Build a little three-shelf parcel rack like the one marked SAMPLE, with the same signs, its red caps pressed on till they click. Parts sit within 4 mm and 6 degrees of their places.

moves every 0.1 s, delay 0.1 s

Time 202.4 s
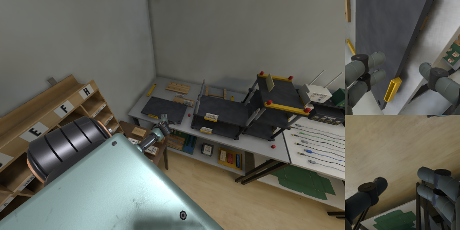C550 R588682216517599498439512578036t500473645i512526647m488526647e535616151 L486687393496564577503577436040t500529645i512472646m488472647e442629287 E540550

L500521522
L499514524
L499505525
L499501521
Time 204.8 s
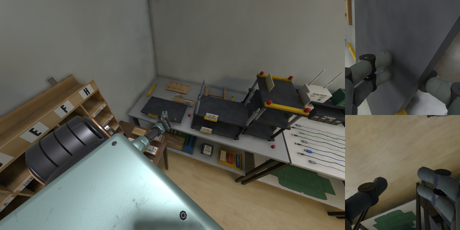C551 R588682216517599498439512578036t500473645i512526647m488526647e535616151 L485691408496558581502581442014t500513642i512482645m488481646e449627297 E540550

L498483500512499500500
L499480501514499500500t500471483i500525487m500528485
L500477502516500501500i500522489m500525487
L500477504517500501500t500469482i500521490m500525487
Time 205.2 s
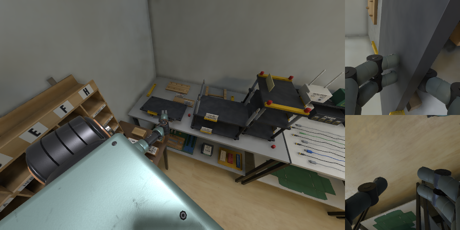C551 R588682216517599498439512578036t500473645i512526647m488526647e535616150 L485683408495539592501592461006t500513642i512490643m488488643e449628293 E540550

L499477505518500500500
L500476506518500500500t500472483i500522489m500527486
L500476505518500500500t500474484i500524487m500529484
L500475505519500501500
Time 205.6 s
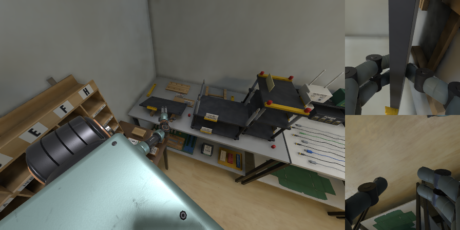C551 R588682216517598498439512578036t500473645i512526647m488526647e535616150 L485674411495515599501599485005t500509640i512488645m488486646e451629293 E540550

L500474501519499501500t500477487i500526485m500531482
L500469498519500500500
L500464496517500500500t500480490i500529483m500532480
L500458495514500501500t500481491i500531481
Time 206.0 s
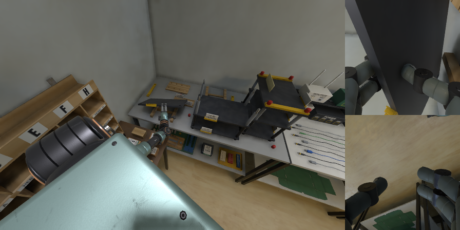C551 R588682215517598498439512578036t500473645i512526647m488526647e535616150 L485663411495491599500600509004t500507638i512485647m488485647e452629293 E540550

L500452496509500501500
L499448496505499501500
L500446494504498501500t500481492i500531480m500533479
L501446490506498501500
